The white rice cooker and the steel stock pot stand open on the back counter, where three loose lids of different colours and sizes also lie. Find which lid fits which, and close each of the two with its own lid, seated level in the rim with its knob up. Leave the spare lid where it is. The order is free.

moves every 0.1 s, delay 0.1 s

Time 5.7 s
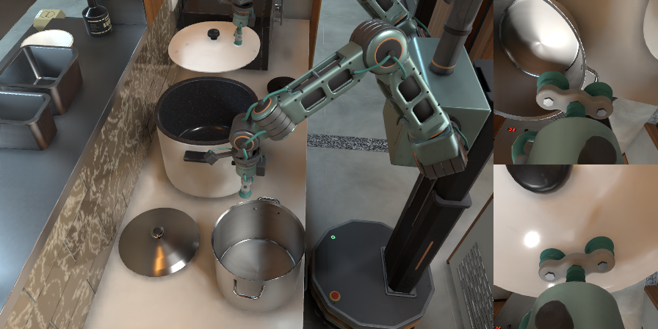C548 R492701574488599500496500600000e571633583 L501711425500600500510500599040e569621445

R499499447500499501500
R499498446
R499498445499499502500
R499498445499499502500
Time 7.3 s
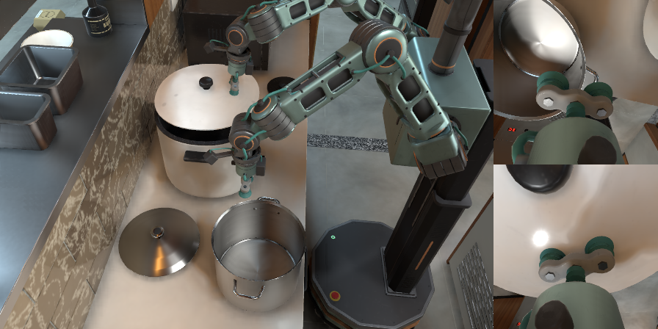C548 R491701513488599500494500600000e564638545 L501711425500600500510500599040e569621445

hold
R500498499500500502500
R500499495
R500501491
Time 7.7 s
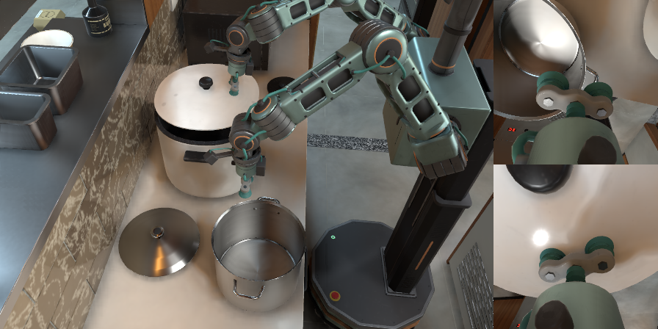C548 R491701512487599500495500600000e564638544 L501711425500600500510500599040e569621445

R500504487
R500507486499500502500
R500508491
R500507497
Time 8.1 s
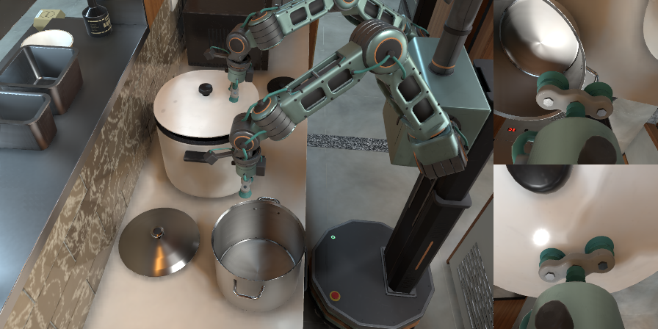C548 R491705507486599499495500600000e563640542 L501711425500600500510500599040e569621445

R500506500
R500505500
R500505500
R500505499
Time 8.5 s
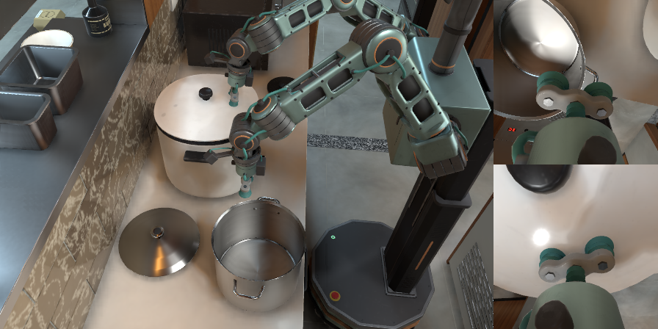C548 R491708507486599499495500600000e562641543 L501711425500600500510500599040e569621445

R501504499
R501503500
hold
hold
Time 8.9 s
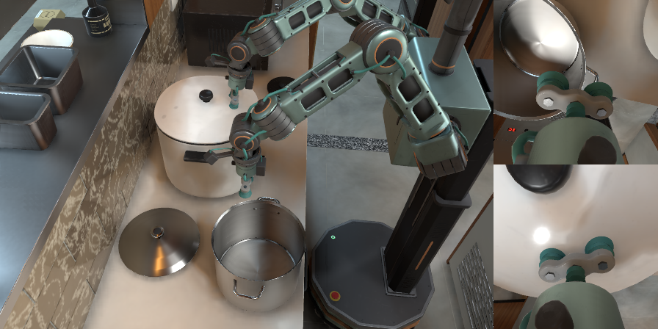C548 R491709507486599499494500600000e562642543 L501711425500600500510500599040e569621445

hold
R499502500500500499530
hold
hold
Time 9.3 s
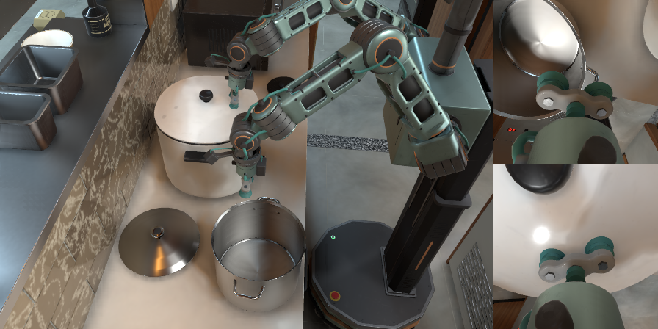C548 R491709507486599500494500600000e562642542 L501711425500600500510500599040e569621445

hold
hold
hold
R501499500 L499500500
